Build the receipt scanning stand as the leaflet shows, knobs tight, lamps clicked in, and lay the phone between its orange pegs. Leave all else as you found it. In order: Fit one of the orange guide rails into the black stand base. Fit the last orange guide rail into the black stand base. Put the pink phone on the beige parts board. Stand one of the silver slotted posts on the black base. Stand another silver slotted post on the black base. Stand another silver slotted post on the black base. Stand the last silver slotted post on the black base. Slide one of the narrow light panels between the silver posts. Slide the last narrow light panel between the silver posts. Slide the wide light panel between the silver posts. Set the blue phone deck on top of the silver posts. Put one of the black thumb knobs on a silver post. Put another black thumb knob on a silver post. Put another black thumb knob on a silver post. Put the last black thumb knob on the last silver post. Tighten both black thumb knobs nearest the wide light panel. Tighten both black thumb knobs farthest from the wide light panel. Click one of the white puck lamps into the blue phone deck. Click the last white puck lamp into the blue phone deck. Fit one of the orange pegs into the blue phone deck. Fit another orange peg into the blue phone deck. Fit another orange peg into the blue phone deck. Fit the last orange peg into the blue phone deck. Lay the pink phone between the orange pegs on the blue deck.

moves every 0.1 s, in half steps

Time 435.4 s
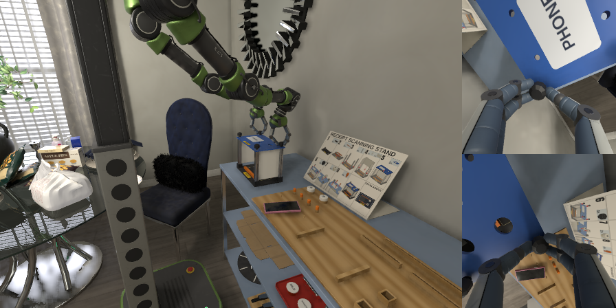C521 R565593529517598497598482488016t500483644i512516646m488516646e510518471 L546593589518598492410519538016t500517644i512484646m488485646e474518551

R497498500501586501500 L497498500501588501500
R496498499501558501500 L497498500501558501500
hold
L496498499501514499500
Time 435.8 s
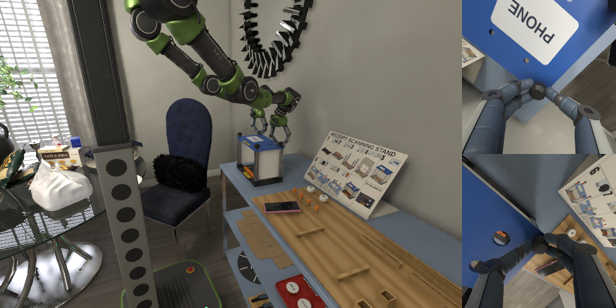C521 R565593529515599493590483459016t500483644i512516646m488516646e509521468 L546593589514598488425518564016t500517644i512483646m488485646e473520549

hold
hold
hold
R497498497499514499500 L496498499500522500500
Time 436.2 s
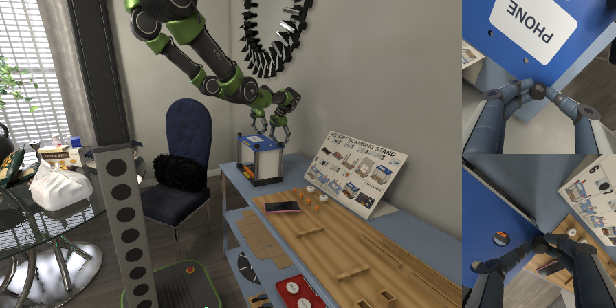C521 R565593529515599493589484458015t500484644i512516646m488516646e508521468 L546593589514598488426518565016t500517644i512483646m488485646e472521549

R499498499499528499500 L497498500500544500500
R497498500499548499500 L499498501499576499500
R497498500501560499500 L499498501499600499500
R497498500501560499500 L499498501500602500500
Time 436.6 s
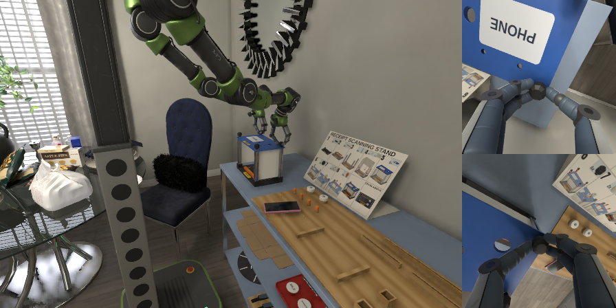C521 R565593529513599489577483439015t500484644i512516646m488516646e508522467 L546593589509598483455519587016t500517644i512483646m488485646e471522548

R499498499501552499500 L500498500501588499500
R499498499501536499500 L499498499501560499500
Li500524489m500518492
R497498497
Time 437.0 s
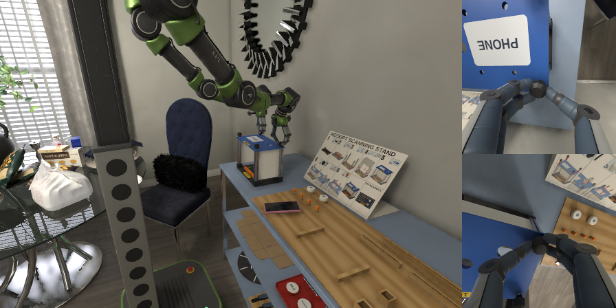C521 R565593529510599487565484426015t500483644i512515646m488517646e506524466 L547593589503598482484519597015t500517644i512482646m488488645e469525547

L490498499500506500500m500515493
R497498497499504499500
Rt500522491m500478490
hold
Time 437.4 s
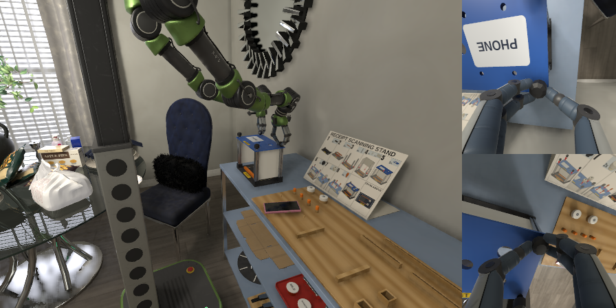C521 R565593529510599487565483426015t500483644i512515645m488516646e506524466 L547593589503598482485518597015t500517644i512482646m488488645e468525547

hold
R497498497500518497500
R497498497500536497500
R499498499499562499500
R499498499499578499500
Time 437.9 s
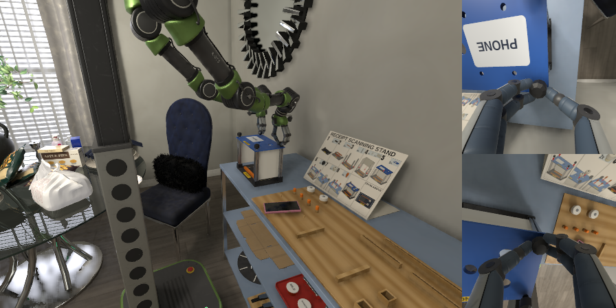C521 R565593529509599486554483418016t500483645i512515645m488516646e505526465 L547593589503598482485518597015t500517644i512482646m488488645e468525547

R499498499500568500500
hold
hold
Li500525488m500514494
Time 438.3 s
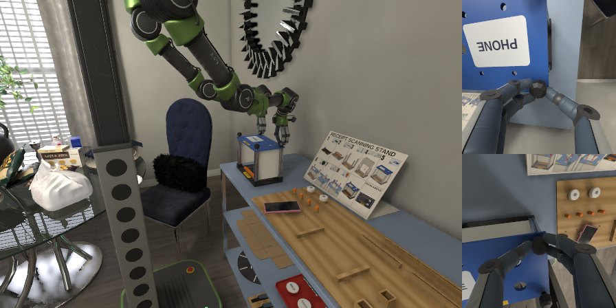C521 R566592530504599484530484406016t500483645i512514645m488517647e504527464 L547593589503598482485518597015t500517644i512482646m488488645e468525547

hold
hold
Rt500517493i500487494m500482492 L492496500t500484494i500520492m500511496
R494496497499500499500t500506498i500496498m500494498 L492496500500500500500t500495498i500507498m500504499
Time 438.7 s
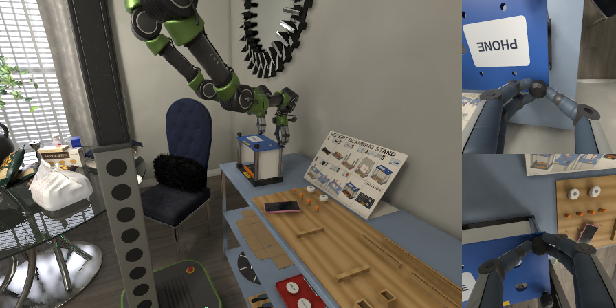C521 R566592530504599484529484406016t500482645i512514645m488518647e504527463 L547592589503598482485518597015t500517644i512482647m488488645e468525547

R494494497499496499500t500499500i500501500m500501500 L492494500500496500500t500501500i500499500m500499500
R494492497499484499500t500498500i500502500m500502500 L490494499499486499500t500502500i500498500m500498500
R493492496499450499500t500497500i500504500m500502500 L490492499499456499500t500503500i500498499m500498499
R491490495499412499500t500497500i500504500m500503500 L490490496499424499500t500504500i500497499m500497499
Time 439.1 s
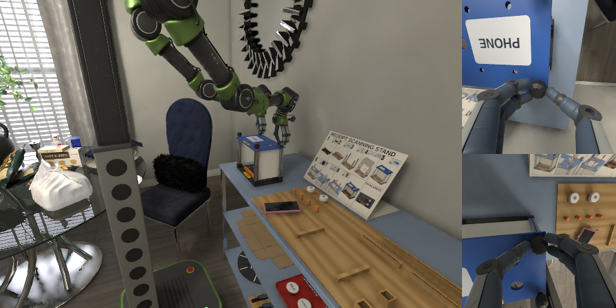C521 R565592529507598484541483410023t500479645i512518645m488520647e504527464 L547592589505598482474519595022t500520644i512479646m488483646e468525547

R491490495501382499500t500495500i500507501m500505500 L490490496500398500500t500506501i500497500m500492500
R493492496500366500500t500496500i500506501 L493492496500384500500t500504501m500492500
R496496496501360501500 L496496496500380500500t500503501m500492500
R496500496500362503500 L496498496500382500500m500497500
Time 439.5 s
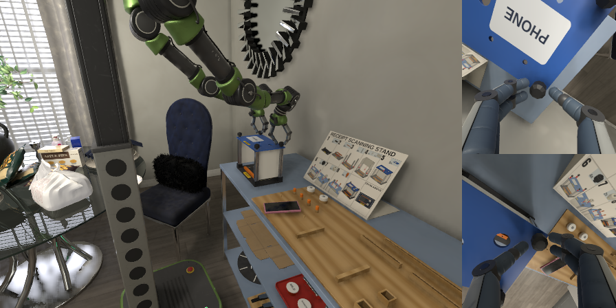C521 R565591529516598492589482457033t500474645i512524646m488525647e507523467 L546591589515598488425519563033t500525645i512476647m488474646e471522549

R496502496500380503500 L496502496499396501500m500500501
R496504496500404503500 L494502497499416501500
R494502495500438503500 L494502497499446501500
Lm500501500
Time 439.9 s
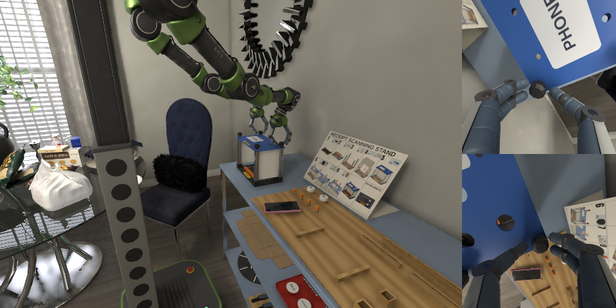C521 R565592529517599501598483505033t500474645i512524646m488525647e510518471 L546592589519598495405519526033t500525645i512476647m488475647e474518551

R496498496500486500500
hold
hold
hold
Rt500503500i500496500m500495499 Lt500496500i500504500m500505500
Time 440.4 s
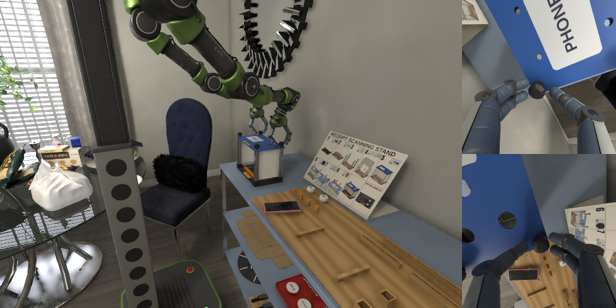C521 R565592529517599501598483509033t500474645i512524646m488525647e510517471 L546592589518598495405519523032t500525645i512476647m488475647e474517551

Rt500504500m500494499 Lt500495500i500505500
Ri500495500m500495500 Lt500495500i500505500m500506500
Rt500504500i500496500m500496500 Lt500495500i500505500m500506500
Rt500504500i500495500m500496500 Lt500495500i500500499m500506500
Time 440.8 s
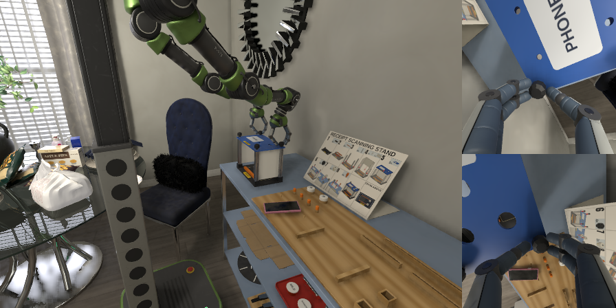C521 R565592529517599501598483509024t500479645i512520647m488520647e510517471 L546592589519598495405519524022t500519645i512480647m488481647e474517551

Rt500504500i500501500m500499500 Lt500499500i500501499m500501499
Rt500504501i500501500 Lt500491496i500509497m500508497
Rt500504499i500495499m500495499 Lt500482492i500517495m500515494
Rt500513494i500486495m500487495
Rt500521489i500479492m500480492 Lt500483493i500516495m500516494
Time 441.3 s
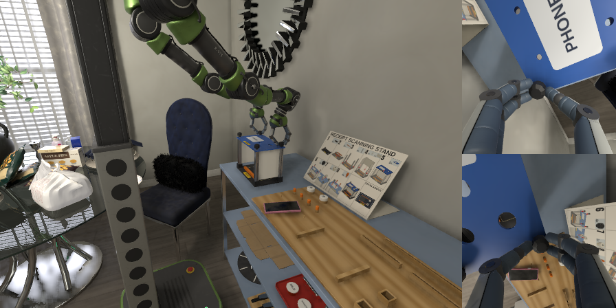C521 R565592529517599501598483509018t500483645i512518647m488518647e510517471 L546592589518598495405519524018t500517644i512482646m488483647e474517551

Rt500523488i500479491m500479491 Lt500481491i500517493m500517493
Ri500479492m500479492 Lt500479489i500519492m500519492
Lt500477488i500521491m500520491
Lt500477489
Lt500478489
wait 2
R497498497500522500500 L497496497500522500500
R496498499500548500500 L499498499501548499500
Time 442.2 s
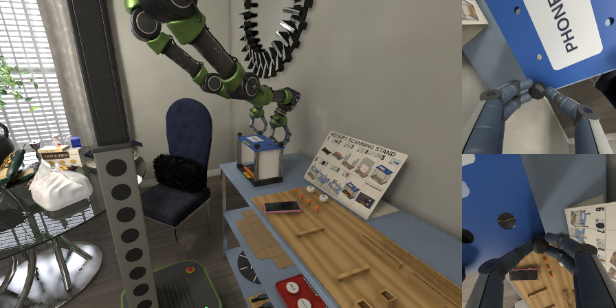C521 R565592529517599501598483507016t500484644i512517646m488517646e510518471 L546592589518598495405519525017t500516644i512482646m488483646e474518551

R497500500500584500500 L499498499501586499500
R499500501500606500500 L499500499501608501500
R497500500501590501500 L497500497501592501500
R496500496501558501500i500483493m500478491 Lt500478490i500522491m500516494
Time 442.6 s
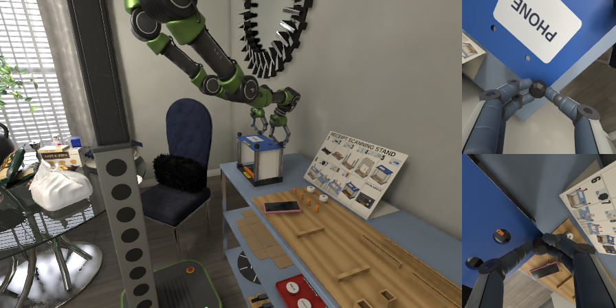C521 R565592530516598493591482463015t500484644i512513646m488519647e509520469 L547592589515598487426519564015t500516643i512481647m488487645e473520549

R496500493i500485493m500476489
Rt500521490i500488494m500475489 Li500525490m500512495
hold
R493500490500502500500
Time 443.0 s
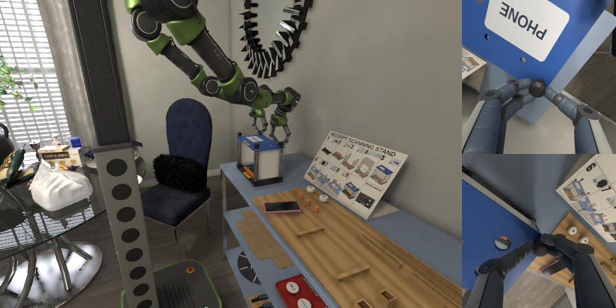C521 R565592530515599492586483453014t500484643i512511645m488519647e508522468 L547592590513598486433519572015t500515643i512480647m488488645e472521549

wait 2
L493498493t500484493i500520492m500509496
Ri500489495m500474488 L493496493t500494498i500507498m500503499
L493496493500498500500t500501500i500499500m500499500
L491494492500488500500t500502500i500498500m500498500
L491492492500460500500t500503500i500497500m500497500
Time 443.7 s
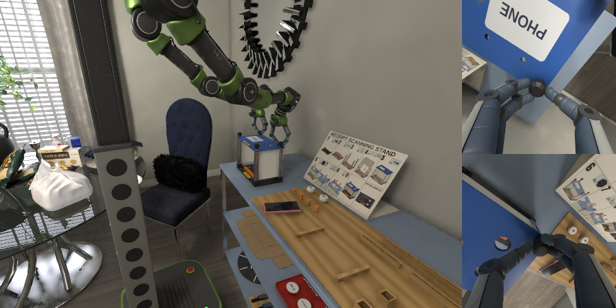C521 R565592530515599492586483452014t500484643i512511645m488519647e508522468 L547592590513598487432519571019t500518644i512477647m488486645e472521549

L491492489500430500500t500504500i500497500m500496500
Ri500490496 L493492490500406500500t500506501m500491501
L493494490500398500500i500499499m500491500
L493498493500406500500m500493500
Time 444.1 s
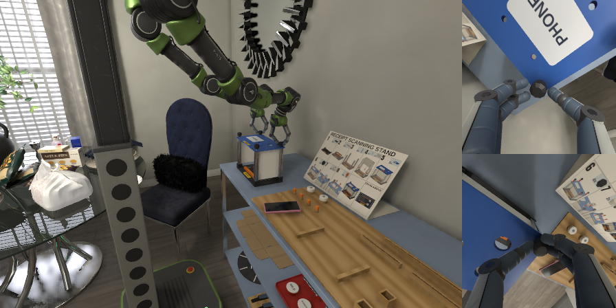C521 R565592530515599492586483452014t500484643i512512645m488519647e508522468 L546592589518598493410519538030t500523644i512475647m488478646e473519550

L494502495500424500500t500502501m500497501
L494502495499452501500m500500501
L494500495499474501500
Lt500501500
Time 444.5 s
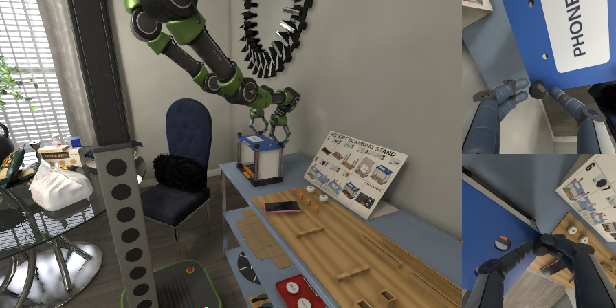C521 R565592530515598492586483452014t500484643i512512645m488519647e508522468 L546592589519598499402519506033t500525645i512475646m488475647e475517551

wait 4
Ri500490496m500473487
hold
L496496493
hold
hold
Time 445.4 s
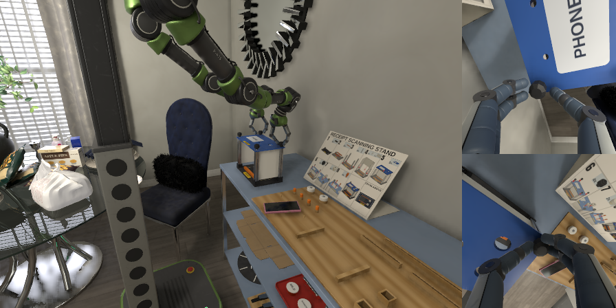C521 R565592530515599492586483452014t500484643i512512645m488519647e508522468 L546592589519598499402519505033t500526645i512475646m488476647e475517552

hold
hold
Lt500496500i500504500m500505500
hold
Lt500496500i500504500m500505500
